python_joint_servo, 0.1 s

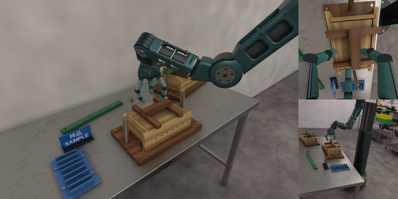R joints -20 31 78 -37 -94 -124, 547 99 181, -8 -5 -100, -70 72 2, 70, tips 0 -44 152, 37 22 152, -37 22 152. Torso joints 798. Base. Camera 88 621 573, 58 -64 -51, -75 -67 -2
arm.servo_j([-0.355, 0.543, 1.367, -0.651, -1.647, -2.161])
arm.gripper.move(0.070)
arm.move_thumb(0.000, -0.044, 0.152)
arm.move_index(0.037, 0.022, 0.152)
arm.move_middle(-0.037, 0.022, 0.152)
torso.move(0.798)
base.move(0.000, 0.000, 0.000)

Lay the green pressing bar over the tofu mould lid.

arm.servo_j([-0.317, 0.508, 1.455, -0.499, -1.510, -2.429])
arm.move_thumb(0.000, -0.044, 0.153)
arm.move_index(0.038, 0.022, 0.153)
